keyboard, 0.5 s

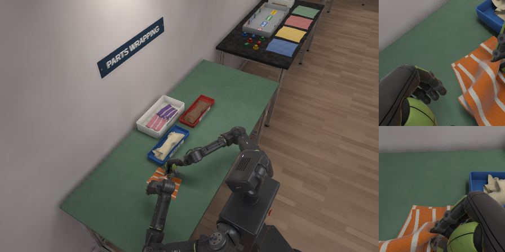R -150 1360 885, -43 76 -47, -74 0 67, 0, tips 15 36 125, 23 49 125, 4 51 125, -12 47 122, -28 49 110. L -189 1342 765, 7 99 9, 85 -1 -53, 49, tips 15 -15 125, 21 -79 125, 4 -79 125, -13 -79 122, -28 -82 109. Base. Camera 1407, -1 73 69, 100 1 0

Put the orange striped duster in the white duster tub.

L> d12 f3 w22 i3 l6 z15 ring 0 -1 0 little 1 0 0
